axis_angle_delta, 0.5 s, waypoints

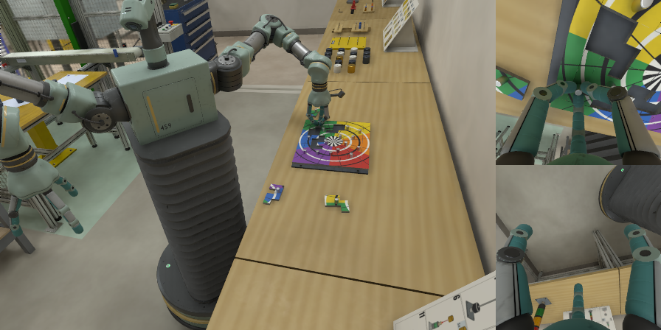R 361 -375 1081, 0 0 -100, 0 100 0, 142, tips 0 -82 147, 71 41 147, -71 41 147. L 67 584 849, 0 0 -100, 100 9 0, 8, tips 0 12 146, 11 -6 146, -10 -5 146. Base. Camera 1068 -184 1578, -74 31 -60, 46 88 -11

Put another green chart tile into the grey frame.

right position: 0.0 -0.1 0.0
left position: -0.9 0.5 3.0; rotation: -0.01 0.01 1.00 6.1; gripper: 2.1; thumb: 0.0 0.6 0.0; index: 0.5 -0.3 0.0; middle: -0.6 -0.4 0.0
base: 0.0 0.0 0.0
